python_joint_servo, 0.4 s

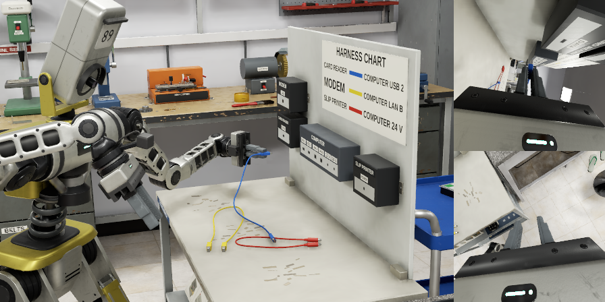R joints 138 72 -120 115 -81 69 -160, 458 -287 1073, 49 20 -85, 37 -93 0, 31. L joints -2 42 80 59 101 -100 11, 286 652 949, 94 -33 0, 0 1 100, 8. Torso joints 369. Base. Camera 1121 -1314 1514, -43 87 -25, 90 43 -4
right.servo_j([2.410, 1.256, -2.086, 2.012, -1.419, 1.206, -2.786])
right.gripper.move(0.031)
left.servo_j([-0.038, 0.737, 1.391, 1.032, 1.765, -1.739, 0.198])
left.gripper.move(0.008)
torso.move(0.369)
base.move(0.000, 0.000, 0.000)

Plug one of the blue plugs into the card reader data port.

left.servo_j([-0.035, 0.760, 1.393, 1.030, 1.767, -1.739, 0.220])
left.gripper.move(0.000)
